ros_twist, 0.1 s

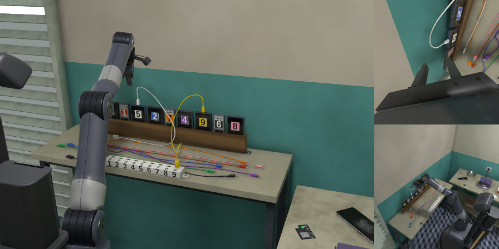R 680 136 1137, 58 24 -78, -73 -29 -62, 46. Base. Camera -868 -686 1639, 87 32 -38, 34 -94 -2

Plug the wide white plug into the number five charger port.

twist: {linear: {x: -0.016, y: 0.010, z: -0.030}, angular: {x: 0.46, y: 0.20, z: -0.39}}
gripper: {position: 0.046}
cmd_vel: {linear: {x: 0.000, y: 0.000}, angular: {z: 0.00}}
